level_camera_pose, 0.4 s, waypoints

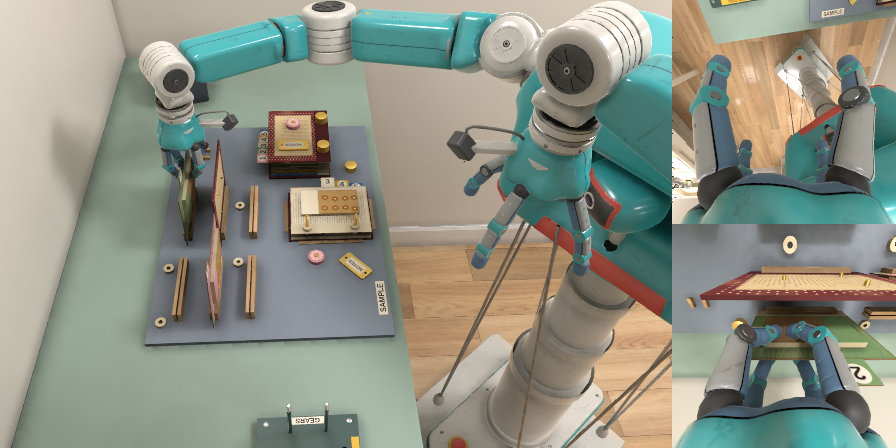R -246 775 806, 1 100 0, -66 0 -75, 11, tips 0 -12 123, 12 0 123, 0 12 123, -12 0 124. L 220 486 431, 0 100 0, -66 0 75, 126, tips 0 73 123, 73 0 123, 0 -73 123, -73 0 123. Base. Camera 883, 2 75 66, 100 -3 0
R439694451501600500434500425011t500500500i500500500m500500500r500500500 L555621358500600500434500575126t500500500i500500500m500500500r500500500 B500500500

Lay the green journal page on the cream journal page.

R438675451501600499434500425000t500508496i486500493m500489494r514500492
